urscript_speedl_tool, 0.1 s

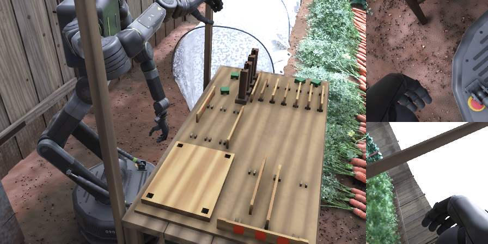R 106 428 1286, 74 64 20, 34 -62 70, 37, tips 15 20 124, 21 72 125, 4 73 126, -12 74 122, -27 75 109. L -176 1261 1647, -64 76 9, -75 -65 12, 42, tips 15 -18 125, 21 -75 125, 4 -75 125, -12 -76 122, -27 -78 109. Base. Camera 1672, -1 57 82, 100 1 0

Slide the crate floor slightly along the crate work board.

speedl(in_tool([-0.017, -0.170, 0.069, 0.86, 0.29, 0.59]), a=5) # right
rq_move(156) # right
set_thumb([0.000, 0.000, 0.000]) # right
set_index([0.000, 0.000, 0.000]) # right
set_middle([0.000, 0.000, 0.000]) # right
set_ring([0.000, 0.000, 0.000]) # right
set_little([0.000, 0.000, 0.000]) # right
speedl(in_tool([0.000, 0.000, 0.000, 0.00, 0.00, 0.00]), a=5) # left
rq_move(145) # left
set_thumb([0.000, 0.000, 0.000]) # left
set_index([0.000, 0.000, 0.000]) # left
set_middle([0.000, 0.000, 0.000]) # left
set_ring([0.000, 0.000, 0.000]) # left
set_little([0.000, 0.000, 0.000]) # left
set_base([0.000, 0.000, 0.00])
